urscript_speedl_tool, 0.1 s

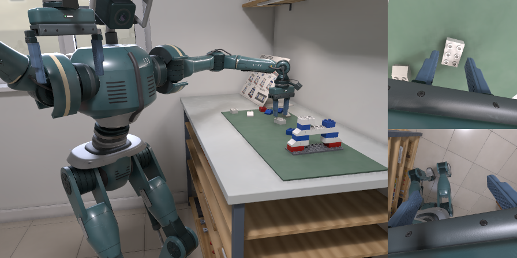R -249 72 614, 0 100 0, -70 0 -72, 110. L 385 372 1338, 0 100 -2, -91 -1 -41, 45. Base. Camera 1266, -1 31 95, 100 4 0

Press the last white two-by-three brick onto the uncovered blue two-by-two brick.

speedl(in_tool([0.000, 0.000, 0.000, 0.00, 0.00, 0.00]), a=5) # right
rq_move(0) # right
speedl(in_tool([0.000, 0.000, 0.000, 0.00, 0.00, 0.00]), a=5) # left
rq_move(151) # left
set_base([0.000, 0.000, 0.00])
